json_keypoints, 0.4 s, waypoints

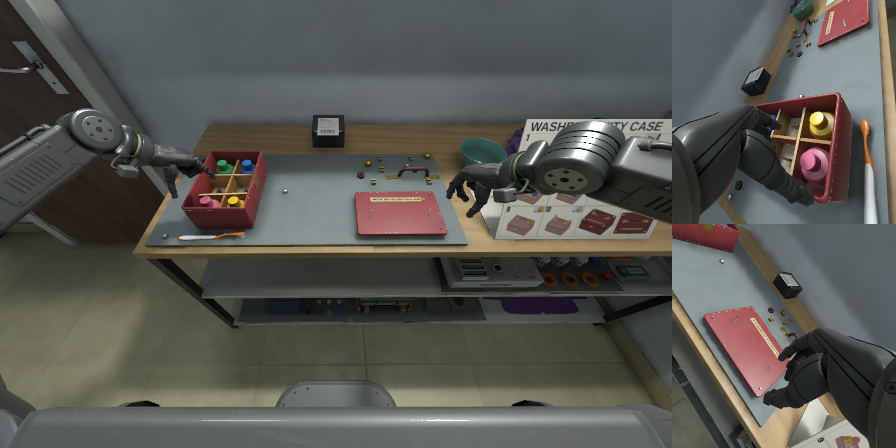R 468 -260 944, 0 0 -100, 94 34 0, 31, tips 12 12 106, 18 70 108, 4 42 93, -9 34 55, -18 33 50. L 567 344 905, 0 0 -100, -71 71 0, 60, tips 12 10 103, 12 -88 104, 6 -37 63, -8 -34 55, -18 -33 50. Base. Head 0 52. Camera 128 0 1311, 61 0 -79, 0 -100 0
{"right": {"points": [467.9, -260.0, 1064.2, 444.4, -268.6, 944.1, 492.2, -251.2, 944.3], "thumb": [12.1, 12.5, 105.9], "index": [18.3, 69.8, 107.6], "middle": [4.5, 42.2, 92.9], "ring": [-8.6, 34.1, 55.3], "little": [-17.6, 32.8, 49.6]}, "left": {"points": [566.5, 344.3, 1024.9, 538.2, 372.5, 904.9, 595.0, 315.9, 905.0], "thumb": [12.2, 10.2, 103.0], "index": [12.2, -88.4, 104.0], "middle": [5.5, -36.7, 62.6], "ring": [-8.3, -33.8, 55.3], "little": [-18.4, -33.3, 49.7]}, "base": [0.0, 0.0, 0.000], "head": [-0.001, 0.907]}

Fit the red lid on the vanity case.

{"right": {"points": [468.1, -259.9, 1064.2, 430.5, -273.5, 944.1, 506.2, -246.0, 944.3], "thumb": [13.1, -9.8, 103.2], "index": [13.3, 88.8, 103.6], "middle": [4.7, 36.3, 62.5], "ring": [-8.7, 34.2, 54.4], "little": [-17.3, 32.9, 49.8]}, "left": {"points": [566.5, 344.3, 1025.0, 538.3, 372.3, 904.9, 594.9, 315.9, 905.0], "thumb": [12.3, 10.4, 103.0], "index": [12.2, -88.7, 104.1], "middle": [5.5, -36.7, 62.7], "ring": [-8.3, -33.8, 55.4], "little": [-18.1, -33.4, 49.1]}, "base": [0.1, 0.1, 0.000]}
